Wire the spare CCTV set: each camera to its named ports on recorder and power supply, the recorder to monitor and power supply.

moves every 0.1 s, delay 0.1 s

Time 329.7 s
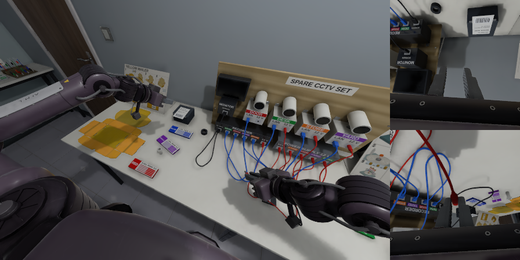C546 R552617308479575562405500468011e627552222 L471588382550562561423500563028e382551288 E524546

R510479527502517501500
R512483529501518500500e490486538
R513487530500518500500e487486539
R514491533500518500500e484487538
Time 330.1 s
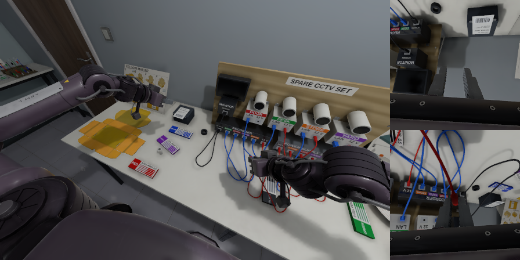C546 R556610320494574567400500491011e624548232 L471588382550562561423500563028e382551288 E524546

R516494536500518500500
R518496538500518500500
R520501541501516500500
R521505543501515500500
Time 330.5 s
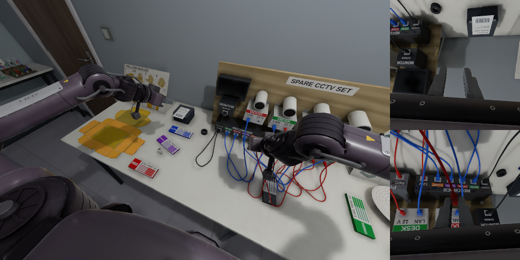C546 R565608339514574565402500521011e615544251 L471587382550562561423500563028e382551288 E524546

R522507544500513500500e480502527
R522508543500510500500e481502524
R521507540501508500500e483505520
R519507534501506500500e485507517
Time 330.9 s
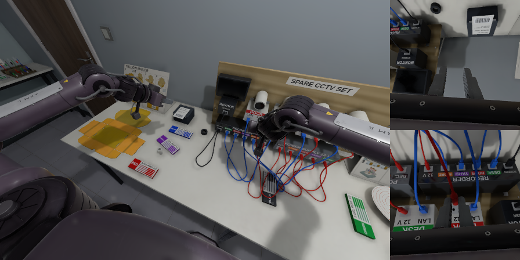C546 R574612359525575562407500538011e607545262 L471588382550562561423500563028e382551288 E524546

R514505525500504500500e486505514
R509503516500502500500
R505500507501501500500
hold
